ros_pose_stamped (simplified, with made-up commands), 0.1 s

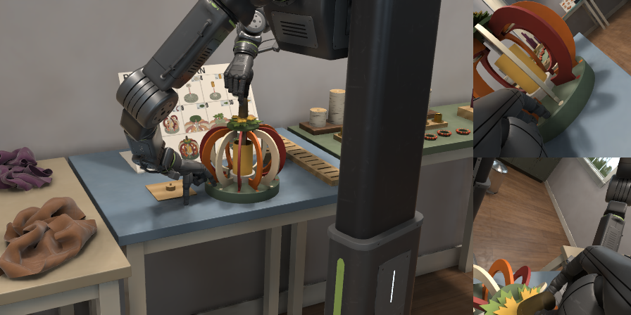R 353 -17 1050, -1 0 -100, -50 87 0, 10, tips 12 23 105, 13 53 105, 6 37 60, -8 35 53, -18 33 48. L 357 121 824, 0 -28 -96, 2 96 -28, 56, tips 12 7 104, 13 -87 105, 5 -36 62, -8 -33 56, -18 -33 50. Base. Camera -823 1020 1472, 71 -61 -35, -65 -76 1
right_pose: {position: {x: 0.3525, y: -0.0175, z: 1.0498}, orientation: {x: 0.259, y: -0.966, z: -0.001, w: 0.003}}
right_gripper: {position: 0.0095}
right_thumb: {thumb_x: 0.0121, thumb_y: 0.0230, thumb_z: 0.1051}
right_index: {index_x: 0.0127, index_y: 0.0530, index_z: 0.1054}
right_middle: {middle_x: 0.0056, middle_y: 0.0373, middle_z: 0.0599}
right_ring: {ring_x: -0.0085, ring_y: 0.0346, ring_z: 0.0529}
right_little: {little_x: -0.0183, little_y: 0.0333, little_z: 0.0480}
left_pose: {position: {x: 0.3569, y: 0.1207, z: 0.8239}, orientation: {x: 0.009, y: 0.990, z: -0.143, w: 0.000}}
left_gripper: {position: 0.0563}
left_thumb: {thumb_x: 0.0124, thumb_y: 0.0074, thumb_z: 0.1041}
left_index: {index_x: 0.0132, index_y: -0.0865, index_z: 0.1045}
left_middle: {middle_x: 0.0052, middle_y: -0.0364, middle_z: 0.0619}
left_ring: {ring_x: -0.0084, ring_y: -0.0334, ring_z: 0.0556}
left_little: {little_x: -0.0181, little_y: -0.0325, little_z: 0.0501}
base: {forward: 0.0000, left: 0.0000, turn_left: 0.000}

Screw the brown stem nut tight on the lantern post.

right_pose: {position: {x: 0.3529, y: -0.0175, z: 1.0496}, orientation: {x: 0.259, y: -0.966, z: -0.001, w: 0.003}}
right_gripper: {position: 0.0144}
right_thumb: {thumb_x: 0.0151, thumb_y: 0.0190, thumb_z: 0.1051}
right_index: {index_x: 0.0127, index_y: 0.0580, index_z: 0.1054}
right_middle: {middle_x: 0.0056, middle_y: 0.0373, middle_z: 0.0597}
right_ring: {ring_x: -0.0085, ring_y: 0.0345, ring_z: 0.0526}
right_little: {little_x: -0.0175, little_y: 0.0334, little_z: 0.0473}
left_pose: {position: {x: 0.3560, y: 0.1217, z: 0.8163}, orientation: {x: 0.009, y: 0.992, z: -0.130, w: -0.001}}
left_gripper: {position: 0.0411}
left_thumb: {thumb_x: 0.0124, thumb_y: 0.0071, thumb_z: 0.1048}
left_index: {index_x: 0.0143, index_y: -0.0714, index_z: 0.1074}
left_middle: {middle_x: 0.0052, middle_y: -0.0370, middle_z: 0.0615}
left_ring: {ring_x: -0.0084, ring_y: -0.0334, ring_z: 0.0557}
left_little: {little_x: -0.0179, little_y: -0.0326, little_z: 0.0501}
